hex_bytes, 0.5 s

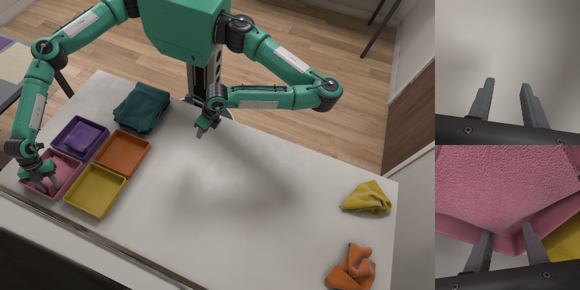R -627 1008 375, 12 94 -32, 94 0 35, 38. L -26 867 559, -25 97 -5, 52 18 84, 34. Base. Camera 1049, 3 86 50, 100 -4 0

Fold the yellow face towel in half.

7F08065787CD88874D846800800800800800800B07800800800
